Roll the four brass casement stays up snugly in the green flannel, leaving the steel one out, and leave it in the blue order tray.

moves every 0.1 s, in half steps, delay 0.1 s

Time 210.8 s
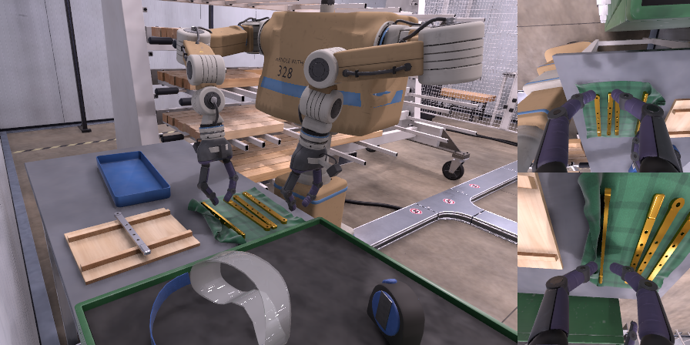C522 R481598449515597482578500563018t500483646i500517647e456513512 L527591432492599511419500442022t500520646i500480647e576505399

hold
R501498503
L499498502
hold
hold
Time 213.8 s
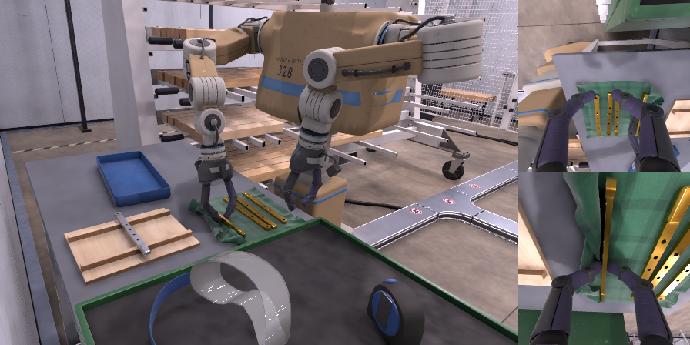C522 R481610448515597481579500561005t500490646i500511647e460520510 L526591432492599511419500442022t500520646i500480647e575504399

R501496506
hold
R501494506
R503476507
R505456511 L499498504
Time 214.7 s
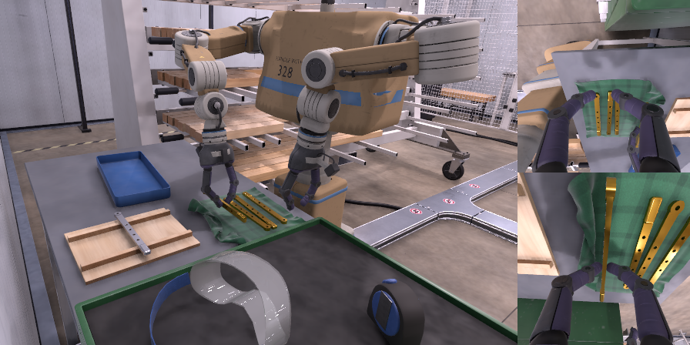C522 R481599454514597480579501561005t500490646i500511647e449514517 L525591435492599511419500442022t500520646i500480647e571505400

R462500590 L474508555500502500500
R462502590 L475508553
R465502590 L478508553
R464502592 L478508553
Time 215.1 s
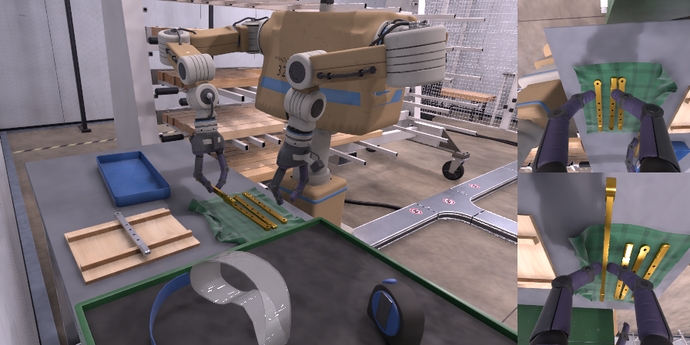C522 R472599473514597480579501561005t500490646i500511647e436515533 L519594446492599511418500443022t500520646i500480647e560508405

R462502590e459494581 L477508555
R462502590 L475508553502502501500e450504534
R462500590 L475508553e452492535
R463504589 L479508551e452494538
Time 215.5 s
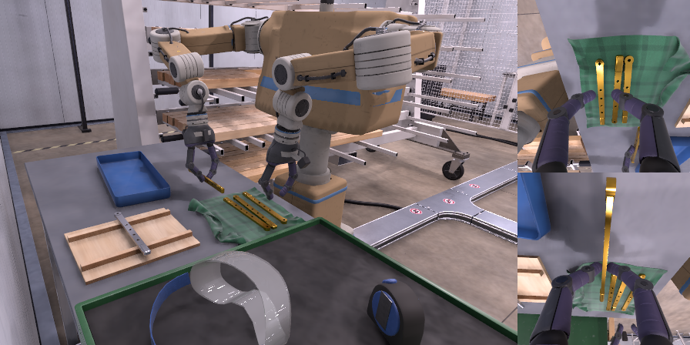C522 R464600490514597480579501561005t500490646i500511647e429514547 L514596456492599512418500443022t500520646i500480647e552509410

R469510576 L482506544e463506533
R476518559 L485506536
R486526534 L492502522
R497530515
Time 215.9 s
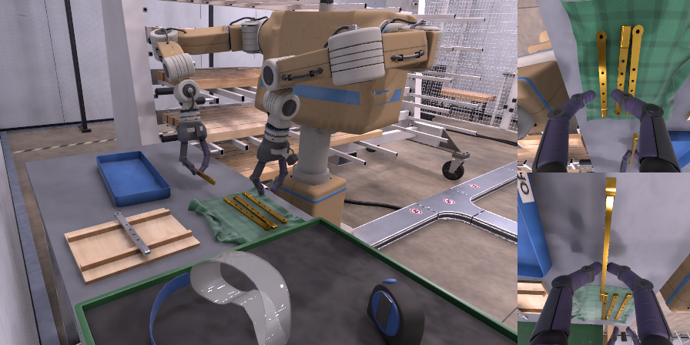C522 R456604507515597481579500561005t500490646i500511647e426516566 L509598467492599512418500443022t500520646i500480647e543510418

R502526504 L503498499
R503524499t500512495i500482492
R503514499t500504499i500494498
R502502501t500499500i500501500
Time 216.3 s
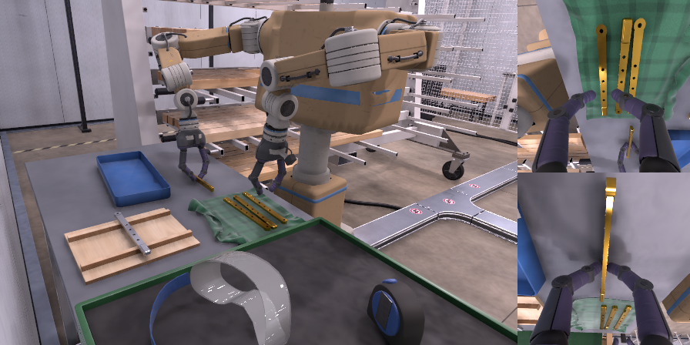C522 R456610508515597481579500561005t500490646i500511647e426519566 L509598467492599512418500443022t500520646i500480647e543510418

Rt500497500i500503500
Rt500496500i500504500
hold
Rt500497500
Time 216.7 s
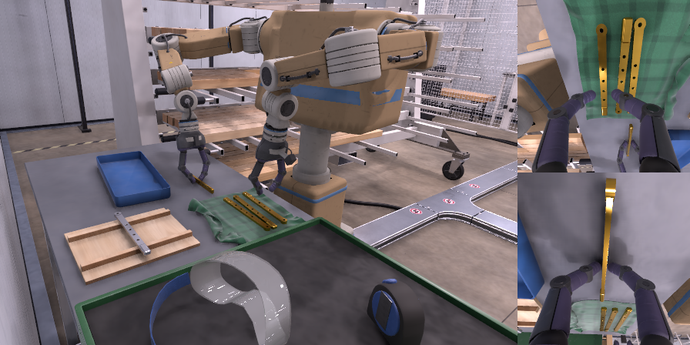C522 R456610508515597481579500561011t500487646i500514647e426519566 L509598467492599512418500443022t500520646i500480647e543510418

hold
R503494499
R503480499
R501466498
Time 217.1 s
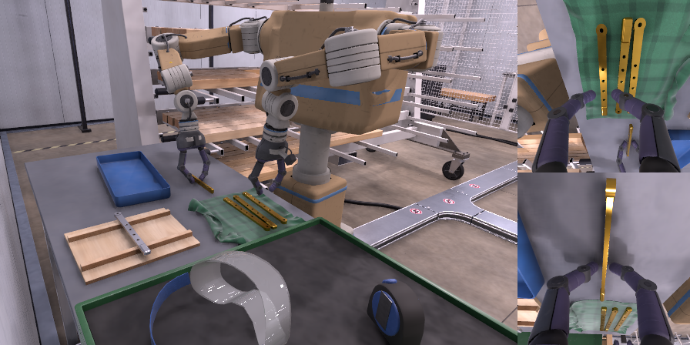C522 R456610508515597481579500561016t500484646i500516647e426519566 L509598467492599512418500443022t500520646i500480647e543510418

R490472490
R480486484
R486496488
hold
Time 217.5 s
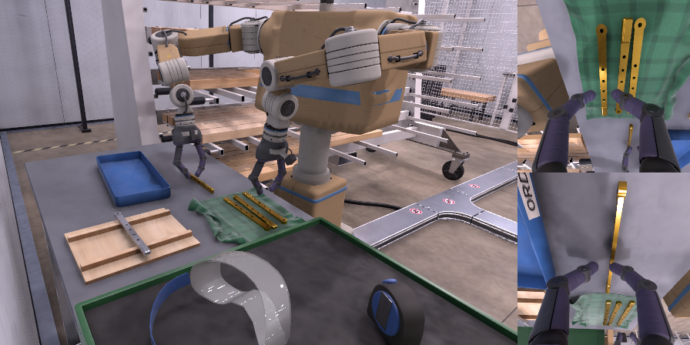C522 R453605506515597481579500561016t500484646i500516647e426516566 L509598467492599512418500443022t500520646i500480647e543510418

hold
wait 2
R503496499
R504498498 L506498499
R505498496
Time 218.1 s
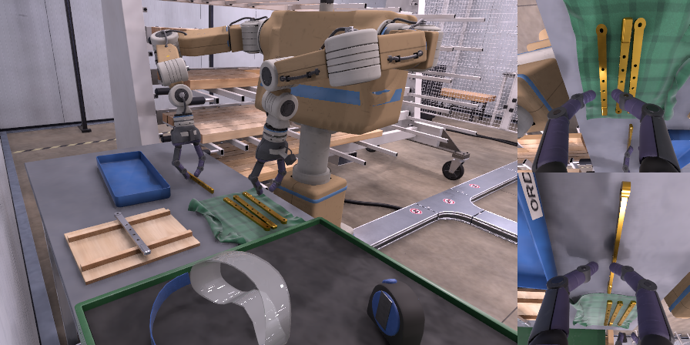C522 R453605505515597481579500561016t500484646i500516647e426516565 L509598467492599512418500443022t500520646i500480647e543510418

hold
hold
R503500502 L498516506
R505502503 L495536511
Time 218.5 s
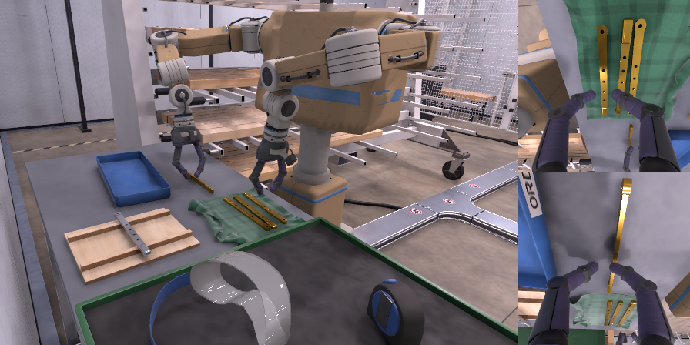C522 R453606505515597481579500561016t500484646i500516647e426517565 L510598467492599512418500443022t500520646i500480647e543510417

R506502502 L494540508
R504504501 L498536503499502502500
R504506501i500501500 L501534503
R503508502 L503528502i500501500
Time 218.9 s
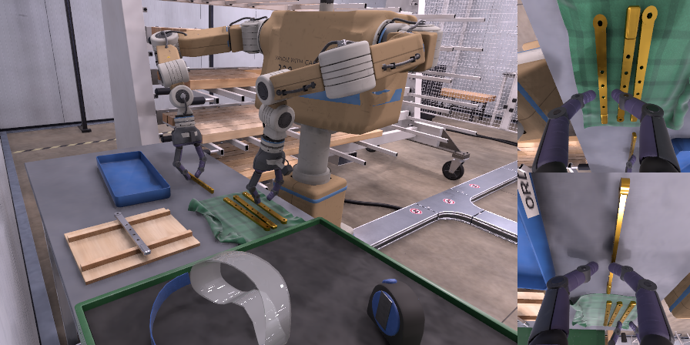C522 R454606505515597481579500561014t500484646i500515646e426517565 L508606468492599512417500444022t500520646i500480647e542516420

R505506503 L503516499t500496499i500506498
R508504506i500504503 Lt500495500i500505500
R512504508i500505503
R513504509i500507504 Lt500498499i500503499
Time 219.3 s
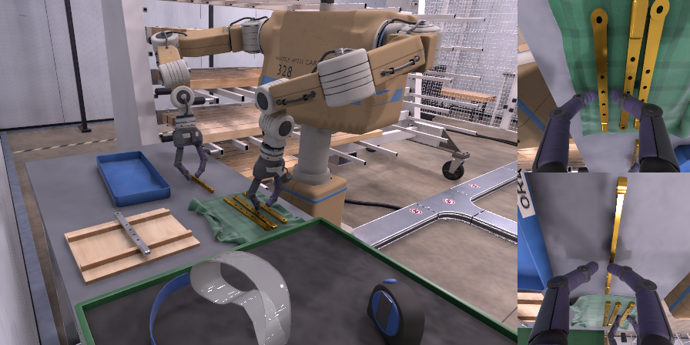C522 R454607506515597481579500561011t500484646i500512644e426517565 L508610468492599512417500444017t500517646i500484646e542519421

R515504510i500509505 Lt500491496i500513495
R516502511i500512505 Lt500486494i500521491
R515502510i500514506 Lt500485494i500522491
R515502510t500498500i500518506
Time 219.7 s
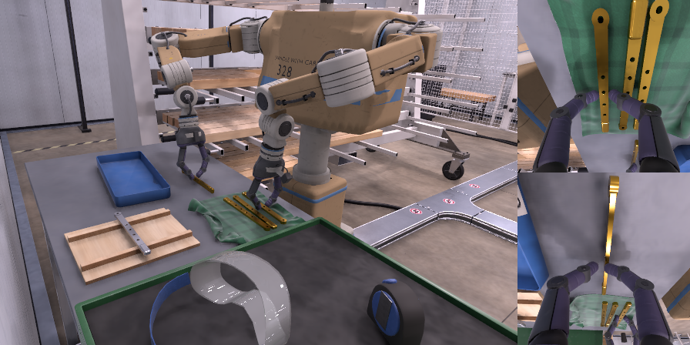C522 R457607508515597481579500561010t500484646i500511644e426518566 L508611468492599512417500444012t500515645i500486645e542519421

R509488508 Lt500488495i500517493
R506468509t500497500i500501499 Lt500489496i500515494
R503460509i500496498 Lt500491497i500513495
R504464508t500498500 Lt500494498i500508497
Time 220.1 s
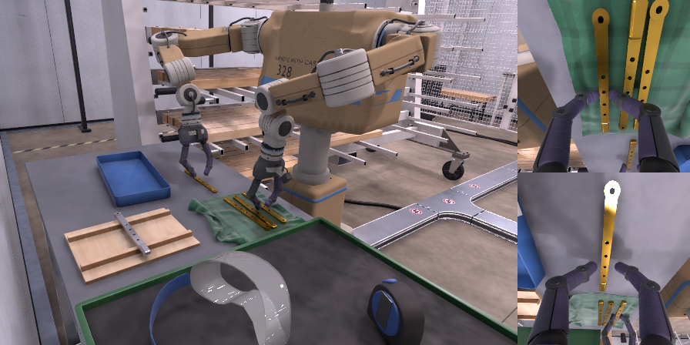C522 R458604510515597481579500561026t500482646i500525649e426517568 L508610468492599512417500444012t500515645i500486646e542519421

R504478505i500497499
Ri500498499
hold
hold
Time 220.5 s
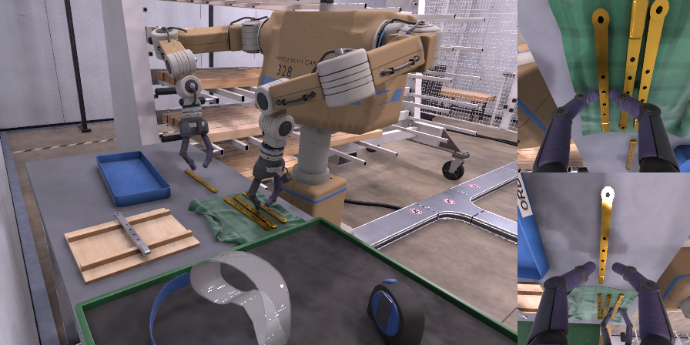C522 R458600511515597481579500561023t500480646i500520647e425514569 L508610468492599512417500444013t500515645i500486646e542519421

R504512498502502497500 L503486499
R503526495505504493500 L503474499
R502532494506504492500 L498470496
R503530495505502493500 L492470490
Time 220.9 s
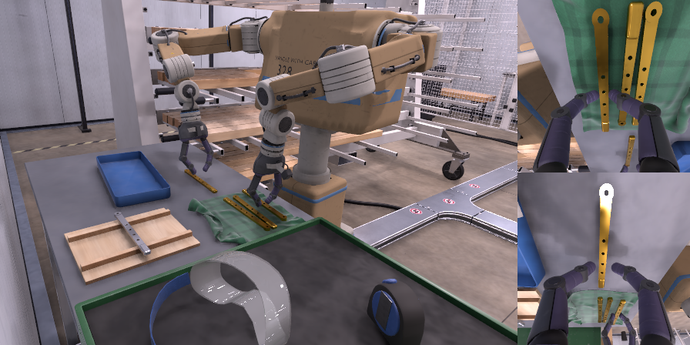C522 R458604510518597483580496560023t500480646i500519647e425516568 L508607468492599512417500444013t500516646i500486646e542517420

R504524498e503510485 L486476485t500492497i500511496
R503518499 L483480483500502500500t500490497i500513495
R503514499 L484484481t500489496i500516494
R504512501 L485486483t500488495i500518492
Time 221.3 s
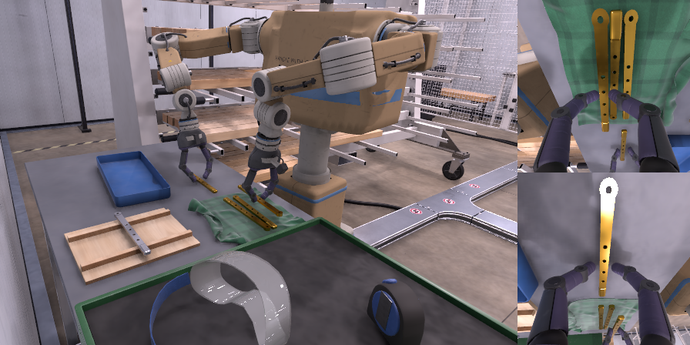C522 R458609510520597484580493559023t500480646i500519647e426519566 L504603465492599512417500445012t500515646i500486646e542513419

R503506499 L492490490t500486494i500520491
Li500521490
R505504503
Rt500503501i500495500
hold
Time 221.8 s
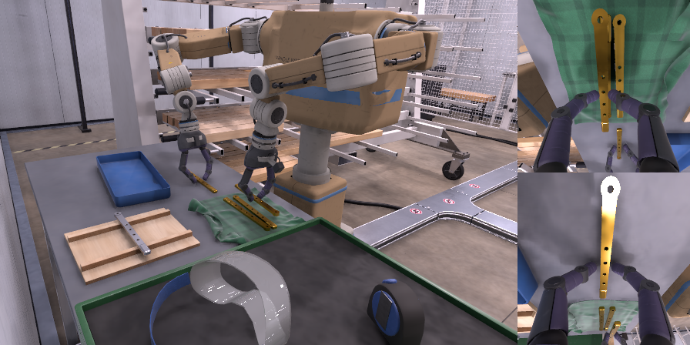C522 R458610509519597484580494559022t500481645i500519647e426519566 L502602463492599512417500445012t500515646i500486646e542512419

Ri500495500
Rt500505500i500501499
hold
Rt500505500
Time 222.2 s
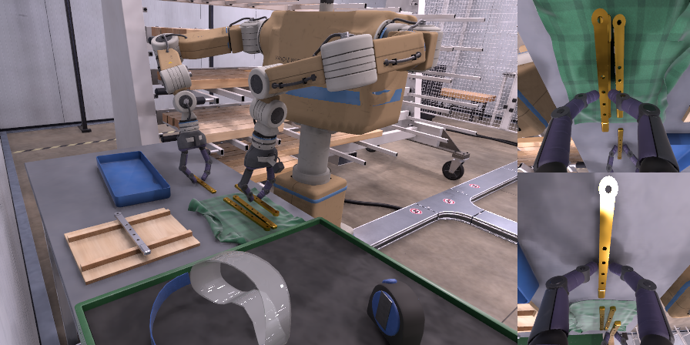C522 R458610509519597483581494559016t500483646i500516647e426519566 L502602463492599512417500445012t500515646i500486646e542512419

Rt500504498i500490497
Rt500509496i500482494
Rt500514493i500476490
R505504503i500479491
hold
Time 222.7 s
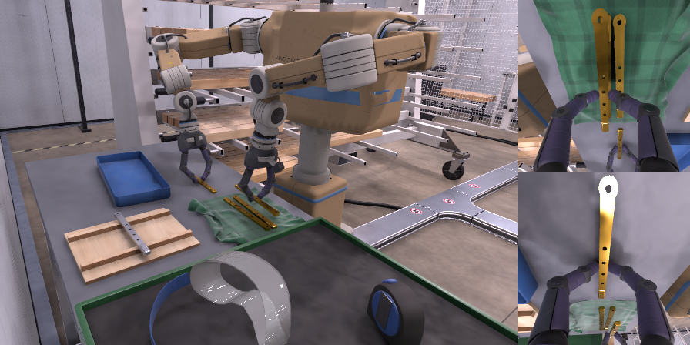C522 R458610509519597484580494559012t500485645i500514645e426520566 L502602463492599512417500445012t500515646i500486646e542512419

hold
R505492503t500513495 L498508499
R505480503 L496518495500502500500
R503474499t500511495i500484493 L498518496
R503474499t500507497i500487494 L501514498
